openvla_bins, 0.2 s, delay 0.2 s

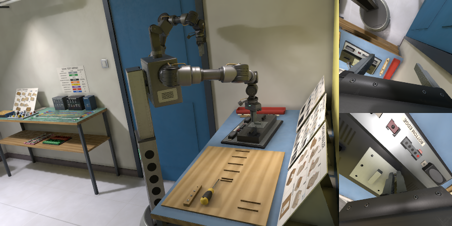R 556 47 1824, 15 94 29, -38 -22 90, 8. L 243 -447 2079, 14 94 30, 24 -33 92, 110. Base. Camera 738, -15 -94 -30

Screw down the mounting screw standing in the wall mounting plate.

128 128 128 128 131 129 53 128 128 128 128 128 128 255 128 128 128
